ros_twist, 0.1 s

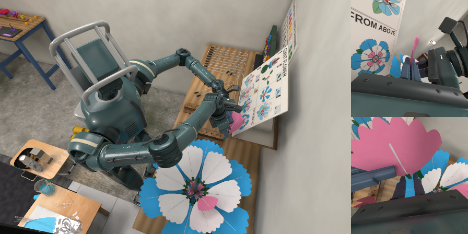R 520 76 1097, 39 -7 -92, 41 -88 24, 20. L 536 122 1140, 46 -89 -7, -76 -43 49, 1. Base. Camera 453 -434 1877, -19 56 -81, 96 28 -3

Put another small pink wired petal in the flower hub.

right_twist: {linear: {x: 0.000, y: 0.000, z: 0.000}, angular: {x: 0.00, y: 0.00, z: 0.00}}
right_gripper: {position: 0.002}
left_twist: {linear: {x: 0.000, y: 0.000, z: 0.000}, angular: {x: 0.00, y: 0.00, z: 0.00}}
left_gripper: {position: 0.000}
cmd_vel: {linear: {x: 0.000, y: 0.000}, angular: {z: 0.00}}
